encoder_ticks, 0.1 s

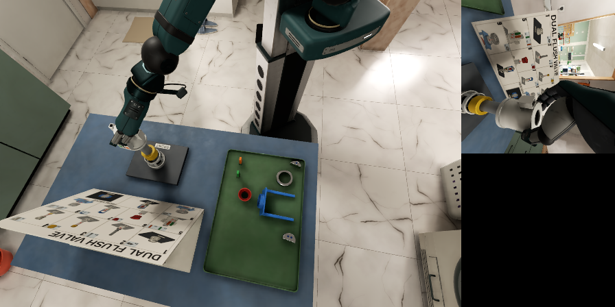R joints 80 39 90 -3 -56, 164 -701 1097, -41 -52 -75, 78 -62 0, 52, tips 15 12 124, 21 80 125, 4 79 125. Torso joints 733. Base. Camera 562 -524 1582, -39 10 -91, 41 91 -7
2958,2488,3077,2020,1414,52,15,12,124,21,80,125,4,79,125,733,0,0,2048

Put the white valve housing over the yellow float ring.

2958,2515,3084,1986,1422,37,16,32,122,21,69,124,5,70,123,733,0,0,2048
